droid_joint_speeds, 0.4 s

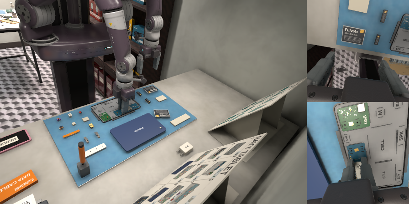R joints -30 41 27 93 0 18 120, 401 14 33, 0 0 -100, -100 0 0, 15. L joints 5 9 28 131 -2 12 -4, 306 219 140, 0 0 -100, 0 -100 0, 94. Torso joints 785. Base. Camera 932 -361 578, -55 58 -60, 64 75 14

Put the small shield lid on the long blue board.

[0.01, 0.02, 0.01, -0.01, 0.00, -0.02, -0.01, 0.88, 0.00, 0.00, 0.00, 0.00, 0.00, 0.00, 0.00, 0.01, 0.000, 0.000, 0.000, 0.000]
